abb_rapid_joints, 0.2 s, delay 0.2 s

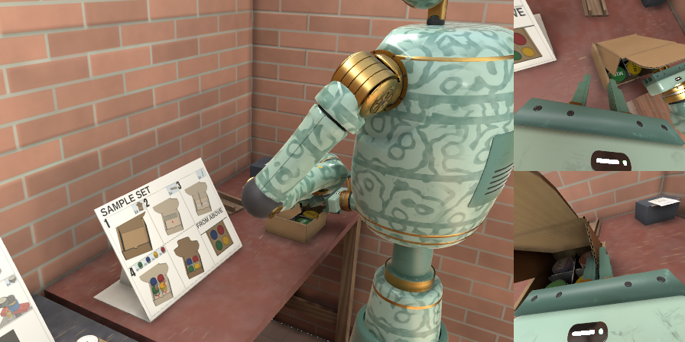R joints 36 27 -105 73 -45 -74 -24, 453 -130 90, 95 25 -17, 26 -97 1, 3. L joints 31 29 -85 116 17 -89 -79, 351 43 159, 65 -20 -73, -28 -96 1, 32. Torso joints 487. Base. Camera -508 1050 784, 67 -65 -37, -69 -72 1
T_ROB_R: MoveAbsJ [36.2,27.3,-105.2,72.9,-45.1,-73.8,-23.8], vmax, fine, tool0;
T_ROB_R: g_MoveTo 2.9;
T_ROB_L: MoveAbsJ [31.3,29.2,-85.4,116.1,16.8,-89.2,-78.8], vmax, fine, tool0;
T_ROB_L: g_MoveTo 31.8;
Set_torso [487.0];
Set_base [0.0,0.0,0.0];

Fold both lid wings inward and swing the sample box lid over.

T_ROB_R: MoveAbsJ [35.1,26.2,-105.1,70.6,-46.5,-74.8,-21.9], vmax, fine, tool0;
T_ROB_R: g_MoveTo 4.3;
T_ROB_L: MoveAbsJ [38.0,20.0,-72.7,117.0,46.0,-109.8,-81.1], vmax, fine, tool0;
T_ROB_L: g_MoveTo 25.8;
Set_base [-0.1,0.1,0.0];
